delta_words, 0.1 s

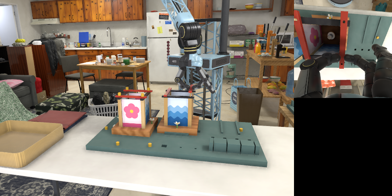R 212 298 1189, 5 100 0, 97 -5 -24, 8, tips 0 -19 158, 30 94 176, 0 13 160, -30 102 174. Base. Camera 542, -1 27 96, 100 3 0

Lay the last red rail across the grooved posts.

R left 1 down 3 tipaway 1 close 8t500506496m500491495r500506496 B500500500
